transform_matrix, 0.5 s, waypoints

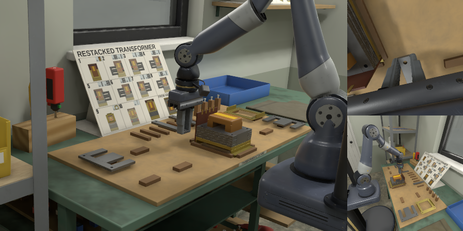R 437 136 957, 0 0 -100, 0 100 0, 21. Base. Camera -356 1169 1375, 60 -75 -28, -77 -64 6
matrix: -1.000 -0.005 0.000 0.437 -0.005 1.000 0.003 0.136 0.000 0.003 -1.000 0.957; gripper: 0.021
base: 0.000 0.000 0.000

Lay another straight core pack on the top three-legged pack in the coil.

matrix: -1.000 -0.020 -0.006 0.323 -0.020 1.000 0.002 0.107 0.006 0.002 -1.000 0.982; gripper: 0.000
